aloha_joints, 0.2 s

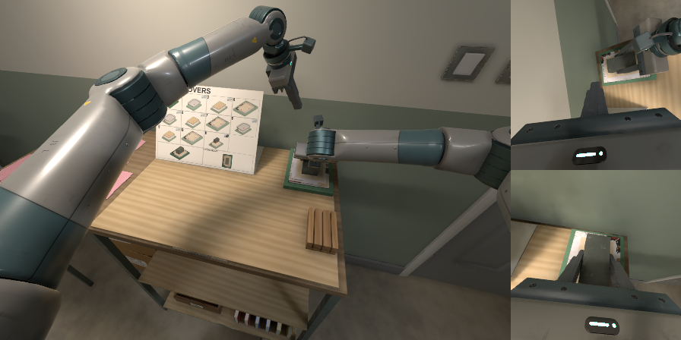R joints 90 32 -101 106 -139 78 -87, 758 -165 68, 70 -12 -71, -17 -99 0, 56. L joints 97 7 -76 62 -93 75 130, 796 -91 260, 33 -41 -85, -89 17 -42, 0. Torso joints 667. Base. Camera 142 4 541, 75 5 -66, 6 -100 0
[1.702, 0.128, -1.321, 1.082, -1.622, 1.311, 2.276, 0.00, 1.579, 0.563, -1.770, 1.850, -2.426, 1.364, -1.510, 0.44, 0.667, 0.000, 0.000, 0.000]

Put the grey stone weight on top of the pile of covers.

[1.701, 0.128, -1.321, 1.082, -1.622, 1.311, 2.275, 0.00, 1.582, 0.564, -1.768, 1.853, -2.422, 1.366, -1.512, 0.36, 0.667, 0.000, 0.000, 0.000]
